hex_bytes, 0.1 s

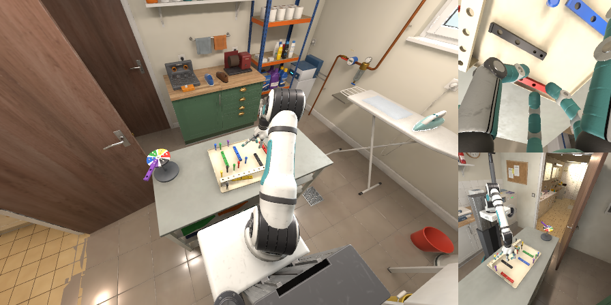R 208 777 704, 1 100 0, 8 0 100, 34, tips 0 -25 146, 113 -37 129, 14 20 147, -15 20 147, -112 -36 130. Base. Camera 933, 0 78 63, 100 0 0

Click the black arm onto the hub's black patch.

8048098688087FF997C8C800800800800800800800800800800800800800800800800800800
